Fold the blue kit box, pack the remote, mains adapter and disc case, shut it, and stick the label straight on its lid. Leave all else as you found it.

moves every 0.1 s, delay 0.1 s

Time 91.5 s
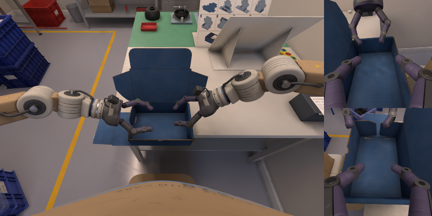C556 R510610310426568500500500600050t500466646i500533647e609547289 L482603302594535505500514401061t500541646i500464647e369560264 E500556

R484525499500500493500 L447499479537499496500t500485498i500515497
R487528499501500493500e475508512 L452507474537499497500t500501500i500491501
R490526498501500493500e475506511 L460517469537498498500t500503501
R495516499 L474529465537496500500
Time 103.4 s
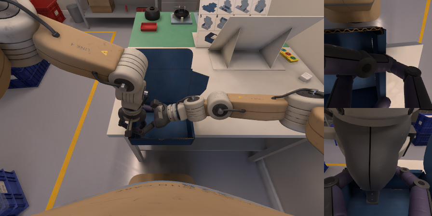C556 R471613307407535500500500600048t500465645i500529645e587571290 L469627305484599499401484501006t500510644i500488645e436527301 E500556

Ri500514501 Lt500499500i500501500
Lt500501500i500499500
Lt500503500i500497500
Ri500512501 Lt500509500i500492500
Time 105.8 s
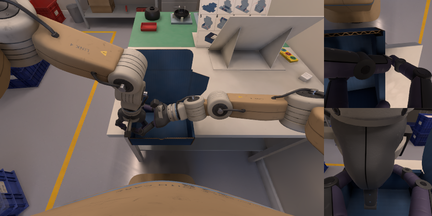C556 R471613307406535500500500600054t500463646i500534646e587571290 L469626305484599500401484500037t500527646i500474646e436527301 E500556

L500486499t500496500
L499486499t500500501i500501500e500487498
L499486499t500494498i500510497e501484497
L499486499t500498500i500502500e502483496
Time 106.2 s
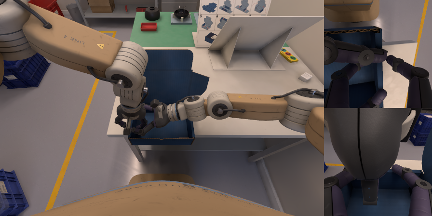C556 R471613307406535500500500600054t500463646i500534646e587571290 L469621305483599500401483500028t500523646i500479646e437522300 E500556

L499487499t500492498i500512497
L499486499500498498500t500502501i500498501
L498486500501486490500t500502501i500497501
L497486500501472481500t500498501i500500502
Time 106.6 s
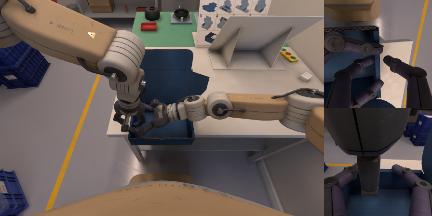C556 R471613307406535500500500600055t500463646i500534646e587571290 L469615305489599500401489493022t500521646i500482646e431517299 E500556

L496486500499465475500
L496486499497464474500
L496487499493465474500t500497499i500505498e431517483
L497487499490466474500t500491497i500514495e436521477
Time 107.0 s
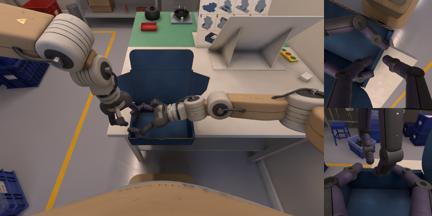C556 R471614307407535500500500600055t500463646i500534646e588571290 L469610305525597499419521444015t500516646i500485646e402522295 E500556

L497488500487467475500t500497499i500505498e441524473
L497489500484468475500t500494498i500509497
L496493502480469474500t500505502i500492503
L496500503478471474500
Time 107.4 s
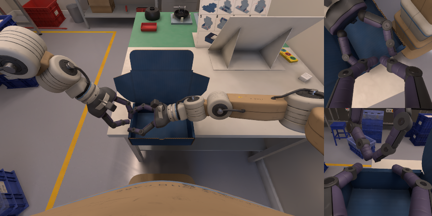C556 R471614307407535500500500600055t500463646i500534646e588571290 L469605305559581499465525410001t500511644i500493644e379533283 E500556

L496507503476475474500t500505502
L497512502476478475500
L498516501485487485500
L500517500494495494500
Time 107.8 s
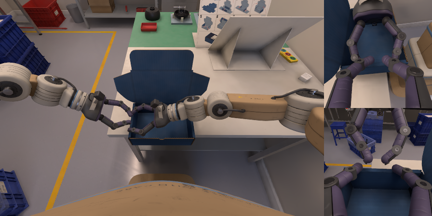C556 R471614307407536500500500600055t500463646i500534646e588571291 L468609307581559499498501400014t500516646i500485646e371546273 E500556

L501515499
R503507498 L501511499
R502497498 L500508499
R504487498t500507500i500494500e505488505 L500508499
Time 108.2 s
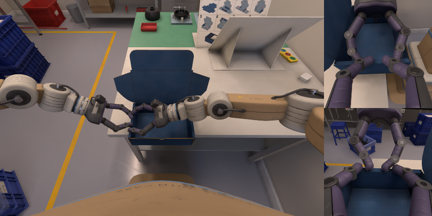C556 R471613307407537500500500600063t500459646i500538647e588570291 L468613307583556499499500400014t500515645i500485646e372549273 E500556

R515483501501500494500t500518498i500480497 L499509499t500500501
R528485503501500489500t500527494i500465491 L499510498
R536490504500500487500t500524493i500466488
R537495505500500487500t500491502i500512503 L498509498
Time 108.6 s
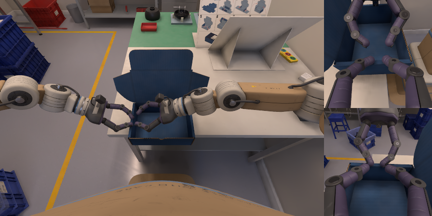C556 R481608308412548501501500600009t500484641i500509640e595560293 L468613307583556499499500400013t500515646i500486646e372549273 E500556

R532500506500499488500 L498506498
R519501504500499492500t500482504 Li500498501
hold
Ri500504500
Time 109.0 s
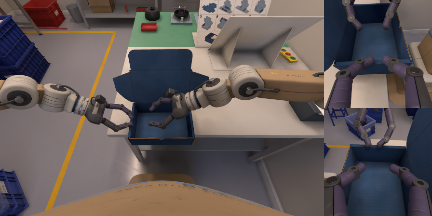C556 R490609310418558500500500600048t500467646i500531647e599554293 L468613307583556499499500400013t500516646i500486646e372549273 E500556

R500499499 L500499499500500500500i500498502
hold
hold
Li500498501
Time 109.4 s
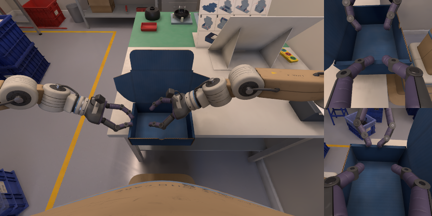C556 R490609309418558500500500600050t500466646i500533647e599554293 L468613307583556499499499400014t500516646i500486647e372549272 E500556

hold
R502499499
R508501501500500497500 L501501498501500502500
R516505502500500494500 L501501497501500503500
R521513502500500490500 L501496497i500497500
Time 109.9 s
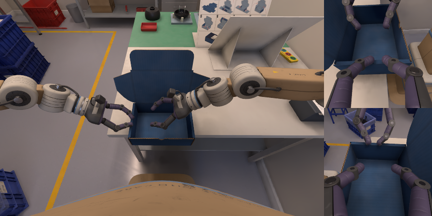C556 R493610310421561500500499600050t500466646i500533647e600553293 L468613307582557500500500400013t500515646i500485647e372549272 E500556

R523522502499500488500 L499489498t500504500i500494500
R519528500500500486500 L485479505t500517500i500483499
R514529497500500487500 L469473512502501500500t500523499i500478499
R508520496500500491500 L464466516512504496500i500483499
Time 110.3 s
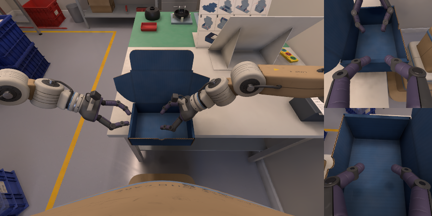C556 R501621310433574500500500600050t500466646i500533647e598552294 L462606309582558500499501400042t500530646i500471647e368545269 E500556

R504508498 L469460518523508491500t500509500
L480455519531510489500i500497500
L491453520533509489500
L502455524533507490500
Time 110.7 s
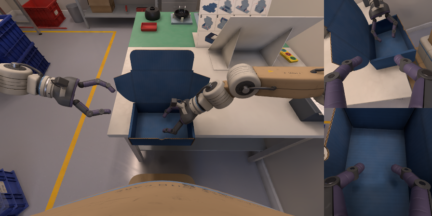C556 R502624310436576500500500600050t500466646i500533647e598552294 L453586319590542512490546412060t500539646i500462647e363541260 E500556

L512461529533506491500e504498508
Re499497501 L523468535532504492500
L529478536527502494500
L522488523517501496500
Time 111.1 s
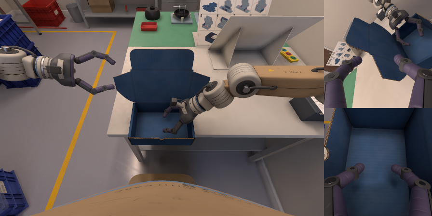C556 R502624310435576500500500600050t500466646i500533647e598551294 L460574332594527520491576436060t500539646i500462647e367541267 E500556

L510496508
hold
hold
hold
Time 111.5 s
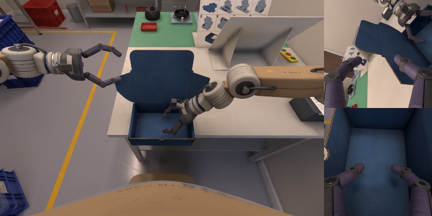C556 R502624310436576500500500600050t500466646i500533647e598551294 L463573334595524521493580441060t500539646i500462647e368542269 E500556

hold
R502499499 L502499499
R503499499 L503499499
hold
hold
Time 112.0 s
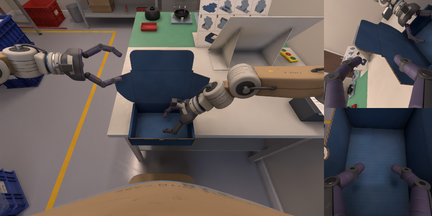C556 R503624310436576500500500600050t500466646i500533647e598551294 L463574334595524521493580441060t500539646i500462647e368542269 E500556

hold
R501510499 L517498497501500499500
R502520499 L531497496503500499500t500499500i500501500
R502521499 L532498497507501501500t500494499i500508499
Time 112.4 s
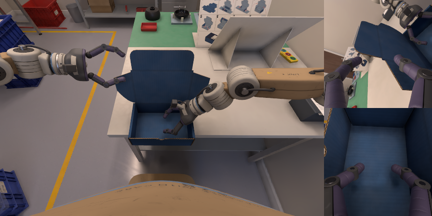C556 R503628310436577500500500600050t500466646i500533647e598554293 L469573334595523521493581442060t500538646i500462647e370543271 E500556

R502516499 L523498499511503503500t500496500i500504500
R501509499 L513499502519505505500t500492499i500511499
L505500504526505507500t500488498i500517497
R502507498500500498500i500501501 L502500500529502509500t500501500i500499500
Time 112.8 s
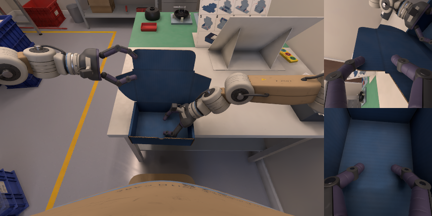C556 R503631311435576500500500600050t500466645i500532646e597557293 L475574335594524522483594471034t500527645i500476645e373543276 E500556

Rt500500501 L502499494531500510500t500503501i500495501
L502499489533499512500
L503500489535499514500i500497501
Ri500502501 L503502489535499515500
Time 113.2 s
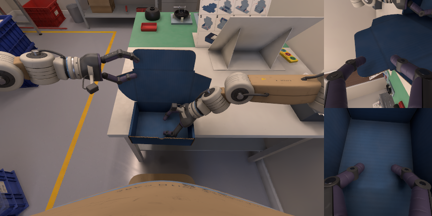C556 R503631311435576500500500600050t500466646i500532646e597556293 L476574332590526534468594511047t500532646i500469646e370542273 E500556

L503504490534500516500
Rt500500501i500502502 L502506491533501517500e498499498
L503507492531501517500t500499500i500501500
L503508493530502518500t500494499i500508498
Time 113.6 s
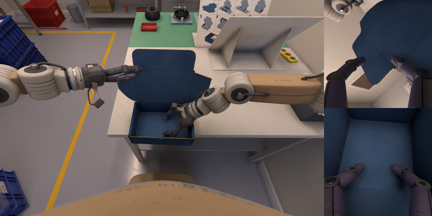C556 R503631311435576500500500600049t500466646i500532646e597556294 L477577329583528548447564555046t500532646i500469647e369543271 E500556

L502509494528503518500t500496500i500504500
L501509496527504518500t500492498i500511497
Ri500503501 L501508497525505517500t500498500i500501501
L500507498522505515500t500494498i500509498
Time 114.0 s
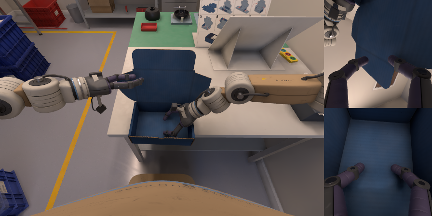C556 R503631311435576500500500600049t500466646i500532647e597556293 L477581328579529554440524576032t500525645i500476646e370546272 E500556

L500505498517504512500t500502501i500497501
Ri500504501 L500502499510502507500t500502501i500497501
L500499499502500501500t500508501i500490501
L501496495493498492500t500514501i500485501
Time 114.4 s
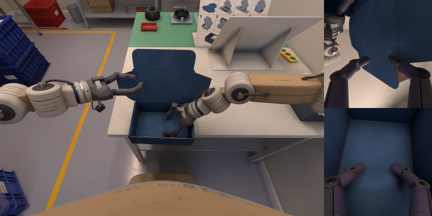C556 R503631311435576500500500600049t500467646i500532647e597556293 L477583328578529555440510580036t500527646i500474646e370547271 E500556

L501492492484495485500
L500488494473493479500t500508500i500491500e497495497
Ri500504501 L499485498465492475500e497490498
L496486502462495475500e496490496
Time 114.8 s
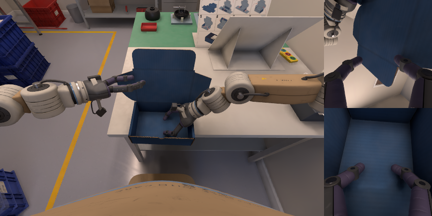C556 R503631311435576500500500600049t500467646i500532646e597556294 L477578326581525552444559558061t500539646i500461647e369546270 E500556

L490487504464498477500e494491492
L480491504473499483500e489491485
R501507498i500505501 L471495502483499491500
R501502498 L465497500492500496500
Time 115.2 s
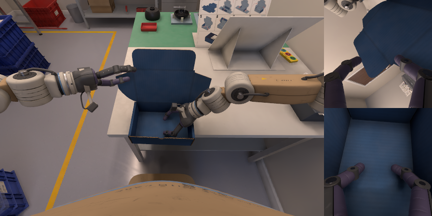C556 R503631311435576500500500600049t500467646i500533646e597556293 L469575327586525545458585533062t500539646i500461646e365542264 E500556

R499498498 L463497502
R488497500t500499500 L477491511
R476497502e476499509 L493486520
R470497504i500499500e470499510 L501489516
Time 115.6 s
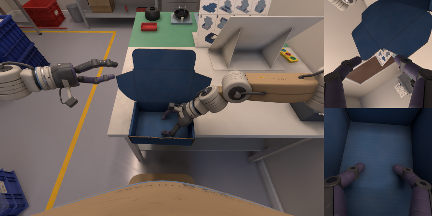C556 R498630311436577500500500600054t500466646i500537647e592556295 L459572332586524544460586531062t500539646i500461646e362540258 E500556

R472498506i500497499e472500508
R482498514i500496499
R493498525
R501498532
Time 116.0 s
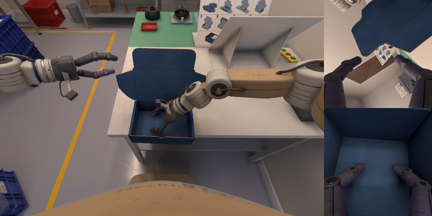C556 R490630317436577500500500600051t500466646i500533647e583555298 L459571333586524544460586531062t500539646i500461646e363540259 E500556

R502498533
R501499531
R501499531
R501499528
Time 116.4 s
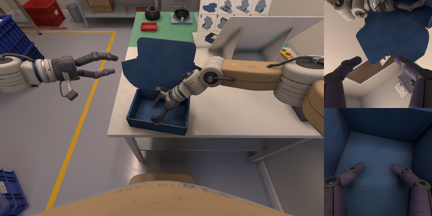C556 R490630333436577500500500600050t500466646i500533646e576554299 L459571333586525544460586531062t500539646i500461646e363540259 E500556

R501498523
R501498517
R502498509
R502499498
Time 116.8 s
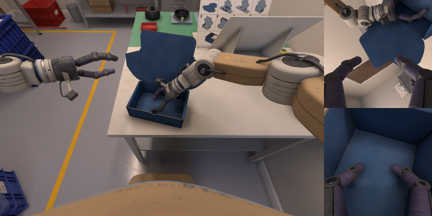C556 R490630339436577500500500600050t500466646i500533646e570553299 L459571333586525544460586531062t500539646i500461646e363540259 E500556

R501496489
R502479489500501503500e518490501
R504461495500501507500 L501498499
R513454499500500508500
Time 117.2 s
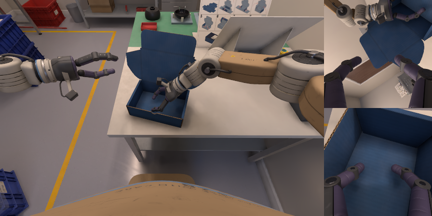C556 R490622336433574501501500600050t500466646i500533646e578550300 L459571333586524544460586531062t500539646i500461646e363540259 E500556

R522457499500499508500
R531460500500499509500
R534468500499499508500
R525480500499500505500
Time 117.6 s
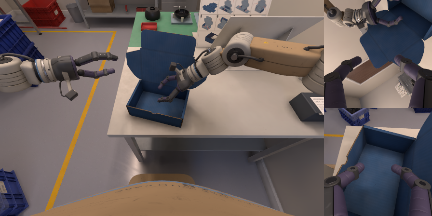C556 R501606337425566501501500600050t500466646i500533646e593545297 L459571333586524544460586531062t500539646i500461646e363540259 E500556

R510492499
hold
hold
hold
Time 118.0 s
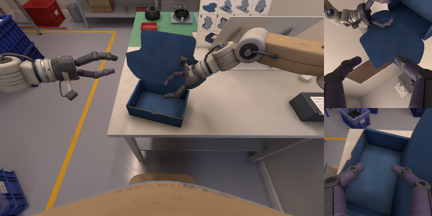C556 R503604337424565500501500600050t500466646i500533646e595545296 L459571333586524544460586531062t500539646i500461646e363540259 E500556

hold
hold
L501498498
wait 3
R511480494504498504500t500494500i500507500e516493494 L513509500486500498500t500495500i500505500
R521461489508495508500e533487485 L525519501471499496500
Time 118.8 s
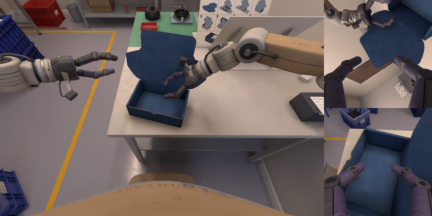C556 R504603336424564500500500600051t500466646i500533646e598544295 L459571333586525544460587529062t500539646i500461646e364539261 E500556

R530454491510495510500e538487482 L531523500464498496500t500495500i500505500
R534458495511495511500e536491479 L530523499464498498500t500496500i500505500
R538460502513495511500 L529524499463497499500t500494499i500509499
R542467507514495511500 L529523500463495500500t500498500i500503500
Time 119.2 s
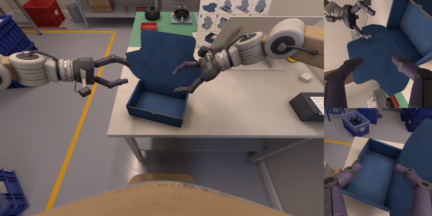C556 R516585334415553504495484599063t500460646i500539646e614539286 L471582333587539529465592482049t500533646i500467647e372540275 E500556

R545474514515496510500 L530524500464494502500t500491498i500513497
R546480518515497510500 L530523500465493503500t500501500i500498500e535501532
R545486522515497508500 L529523499465492504500i500497501e537500529
R545491525515498507500 L528523499465491506500
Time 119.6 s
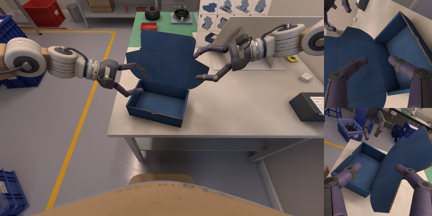C556 R534575341408539510494462592063t500460646i500540646e622539279 L483593333584553512467568435038t500528645i500474645e386541287 E500556

R545495527515499507500 L529523500465490507500
R543499528515499506500 L529523500467489509500
R542501530515499505500 L528523499468488510500
R538502528513500504500 L527524499470488511500
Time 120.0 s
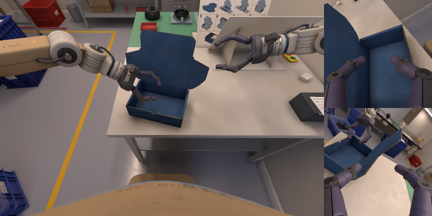C556 R553574353405527515496442582063t500460646i500540646e619541281 L496604333577563494473524407045t500531646i500470647e405544297 E500556

R522502517508500502500 L523527497482490507500
R506500505 L520530494494492503500
L518533492500494500500
L518531492501494500500
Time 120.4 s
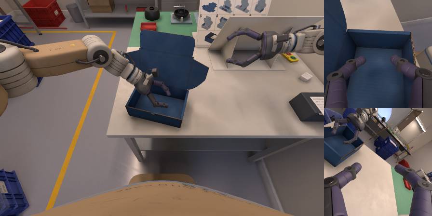C557 R562575360404523517498434576063t500460646i500540646e615542284 L505617331573567489485499401045t500531646i500470647e417551299 E500556

L524526491501494500500e518519498
L528519491501494500500
L529510494501495500500
L527502499
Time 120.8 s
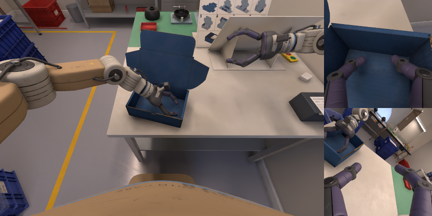C556 R562575360404523517498435576063t500460646i500540646e615542284 L518627328574567495494500400045t500531646i500470647e425558298 E500556

L526499502501498500500
L526498502500498500500
L527498502500497500500
R499498498 L526498501501497500500
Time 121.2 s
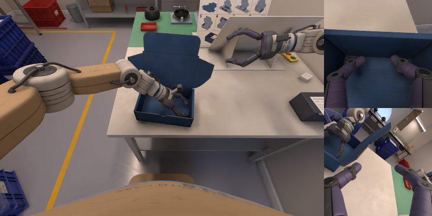C556 R562575360404523517498435576063t500460646i500540646e614542284 L528627329574567496496499400045t500531646i500470647e437559297 E500556

L523498501
L519498501501498500500
L513498501
Lt500502501i500497500
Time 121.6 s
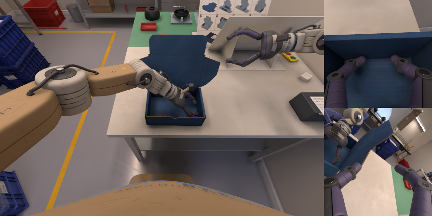C556 R562575360404523517498435576063t500460646i500540646e614542284 L537627331574567499499500400045t500531646i500470647e447559295 E500556

L485497501500499502500
L465496502500499505500t500502500
L454496503500500506500i500499500e465488510
L453497502500501506500
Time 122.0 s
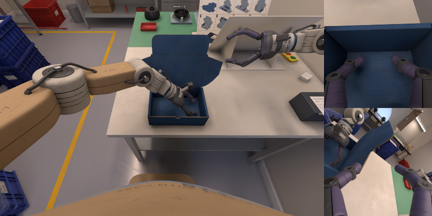C556 R561575360404523517498435576063t500460646i500540646e614542284 L529627332571571500500500400050t500534646i500467647e437557298 E500556

L453496503500501506500
L457496503500500506500
L472497501499500504500
L489498499
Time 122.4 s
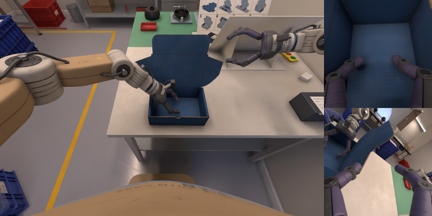C556 R562574360404523517498435576063t500460646i500540646e615542284 L511626334565576500500500400050t500534646i500467647e425553299 E500556

hold
hold
hold
hold
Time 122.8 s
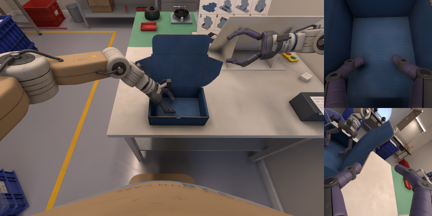C556 R562574360404523517498435576063t500460646i500540646e615542284 L510626334564577500500500400050t500534646i500467647e425553299 E500556

R497498497 L498499499
R496497497 L497499499
R496497497
L498498498
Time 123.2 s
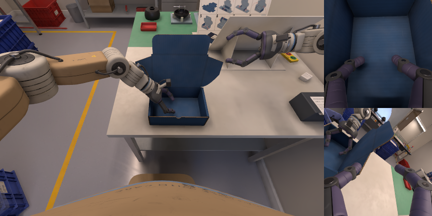C556 R561574360404523517498435576063t500460646i500540646e615542284 L510626334564577499500500400050t500534646i500467647e424553299 E500556

hold
hold
R479498497504499499500i500499500 L501505495501500500500
R460498496507498498500 L502511493
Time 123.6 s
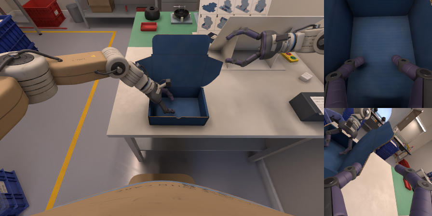C556 R558574359404523517497433574063t500460646i500540646e615542284 L510627333564577500500500400050t500534646i500467647e424553299 E500556

R454497496505498498500 L501514494
R462497498503499499500t500501500i500499500 L499513497
R469498498504499499500t500506499i500492499 L500508498
R479499499509498498500t500505500i500495500
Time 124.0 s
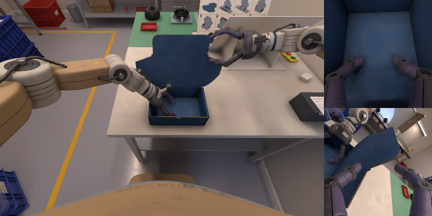C556 R542574359404524516494429570059t500462646i500537646e614543286 L511631333565576500500501400050t500534646i500467646e425556299 E500556

R488499501523496495500t500505499i500492499
R494499502535495491500t500513498i500483497e502492499 Lt500499501
R497498496538497489500t500504500i500495500e512489491
R498496491537499489500t500500501i500503501e517489487 Li500499501
